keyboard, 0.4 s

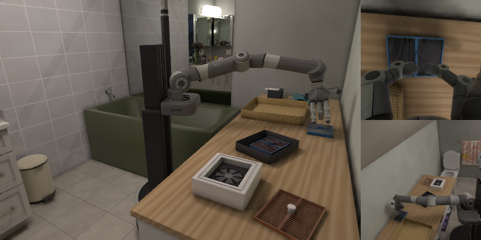R 758 432 1198, 15 97 -19, -52 -9 -85, 13, tips 0 -20 158, 30 124 157, 0 17 160, -30 123 159. Base. Camera 509, -1 33 95, 100 3 0

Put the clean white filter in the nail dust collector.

> d6 f24 w3 i1 e1 j1 x1
